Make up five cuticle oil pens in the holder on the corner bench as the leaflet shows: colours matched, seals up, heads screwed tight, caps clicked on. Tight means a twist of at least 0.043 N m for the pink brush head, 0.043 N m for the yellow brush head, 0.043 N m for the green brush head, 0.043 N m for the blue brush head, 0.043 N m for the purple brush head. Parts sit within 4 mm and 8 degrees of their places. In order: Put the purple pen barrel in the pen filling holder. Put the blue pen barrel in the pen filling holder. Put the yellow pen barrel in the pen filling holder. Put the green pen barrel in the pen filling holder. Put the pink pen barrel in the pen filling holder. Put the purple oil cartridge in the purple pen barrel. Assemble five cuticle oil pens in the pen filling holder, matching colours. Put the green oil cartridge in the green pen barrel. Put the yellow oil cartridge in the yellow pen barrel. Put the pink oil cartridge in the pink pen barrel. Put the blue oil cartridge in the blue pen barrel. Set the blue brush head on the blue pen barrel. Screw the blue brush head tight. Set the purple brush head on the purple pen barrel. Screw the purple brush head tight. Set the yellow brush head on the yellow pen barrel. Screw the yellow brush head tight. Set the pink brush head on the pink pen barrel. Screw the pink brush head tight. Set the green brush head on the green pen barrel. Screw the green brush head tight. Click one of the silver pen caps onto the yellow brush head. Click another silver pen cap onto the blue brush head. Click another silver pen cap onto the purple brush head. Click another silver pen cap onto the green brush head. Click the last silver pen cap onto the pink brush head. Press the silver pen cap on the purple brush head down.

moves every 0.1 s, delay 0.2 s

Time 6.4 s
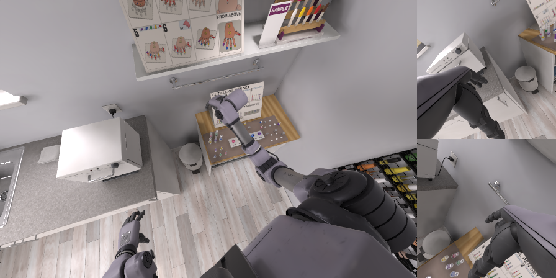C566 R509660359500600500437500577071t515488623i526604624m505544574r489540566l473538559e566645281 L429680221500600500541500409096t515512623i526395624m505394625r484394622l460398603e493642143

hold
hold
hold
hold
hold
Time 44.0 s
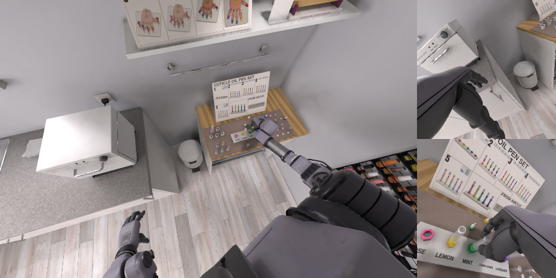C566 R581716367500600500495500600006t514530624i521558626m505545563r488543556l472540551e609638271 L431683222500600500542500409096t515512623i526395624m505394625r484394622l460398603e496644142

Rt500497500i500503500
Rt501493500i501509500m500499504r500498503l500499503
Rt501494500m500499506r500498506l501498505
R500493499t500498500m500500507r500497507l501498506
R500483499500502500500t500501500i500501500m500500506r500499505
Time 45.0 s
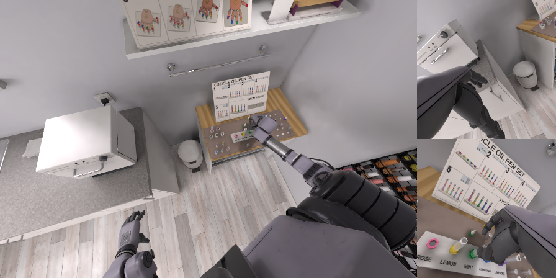C566 R574707367500600500496500600015t515525624i522567626m505543573r489540565l473537559e611637271 L431683222500600500542500409096t515512623i526395624m505394625r484394622l460398603e496644142

R445500503499498500500
R445501503500498500500
R445502503500497500500
R444503502
R445503502500498500500
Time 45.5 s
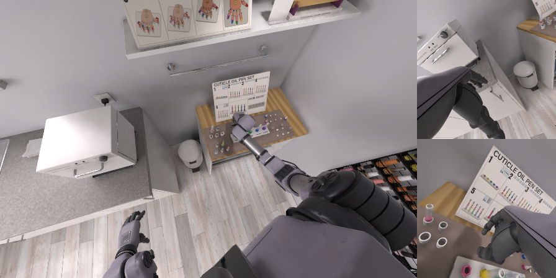C566 R544707368500600500492500600015t515525624i522567626m505543574r489540566l473537559e586648272 L431683222500600500542500409096t515512623i526395624m505394625r484394622l460398603e496644142

R446504502500498500500
R449505503
R459506502500499500500
R470506501
R484505500
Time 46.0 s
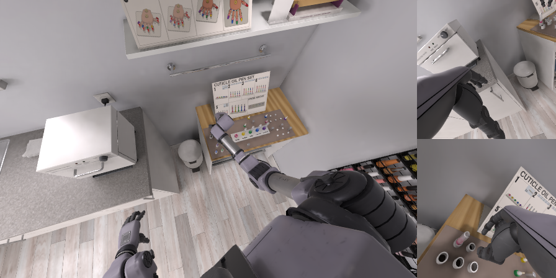C567 R513705367500600499490501600015t515525624i522567626m505543574r489540566l473537559e555645271 L427678220500600500541500409096t515512623i526395624m505394625r484394622l460398603e491640140

hold
hold
hold
hold
R500505501
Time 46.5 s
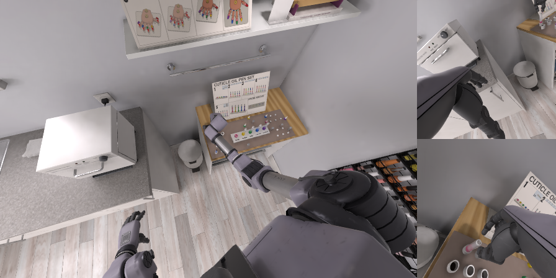C566 R510711369500600500489500599015t515525624i522567626m505543574r489540566l473537559e552648275 L431683222500600500542500409096t515512623i526395624m505394625r484394622l460398603e496644142

R500510501
R500514500
R500515500t500501500i500498500
R500513500t500504500i500495500
R500510500t500504500i500494500
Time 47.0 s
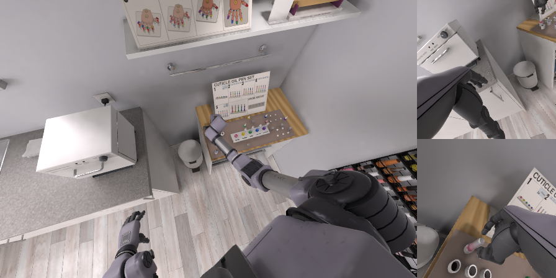C566 R510715369500600499489501599015t515526624i522567626m505543574r489540566l473537559e551647276 L431683222500600500542500409096t515512623i526395624m505394625r484394622l460398603e496644142

R500506500500499500500t500504500i500494500
Rt500504500i500494500
R500499500501499500500t500504500i500494500
Rt500499500i500498499
R500500499500499500500t501506498i500492497m500500499
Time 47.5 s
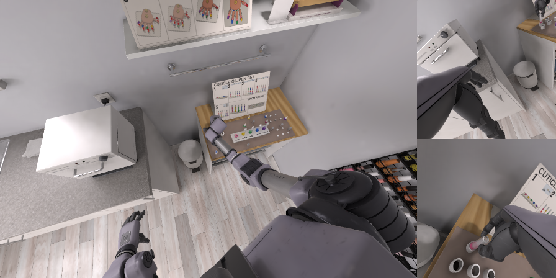C566 R510719370500600500488500599006t515530624i522559626m505543574r489540566l473537559e550647277 L431683222500600500542500409096t515512623i526395624m505394625r484394622l460398603e496644142

Rt501513496i499487494m500500497r500500497l500500498
Rt502518494i499484493
Rm500500497r500500497l500500497
R500499500m500500497r500500497
R500490500t504514496i499487495m500500497l500500498
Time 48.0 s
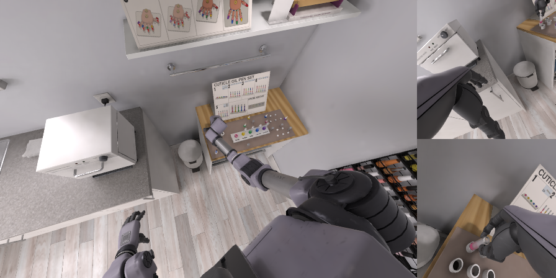C566 R510718369500600500487500599003t513532624i521557625m505544571r489540563l473537557e550647277 L431683222500600500542500409096t515512623i526395624m505394625r484394622l460398603e496644142

R503480499t504508498i499492497m500500497r500500497l500500498
R517476496t504506499i500494498m500500497r500501497l500500498
R532478492500501500500m500500497l500501498
R545484489t502509498i499492497m500500497r500501498l500501498
R550489487499501500500t502511497i499490497r500501498
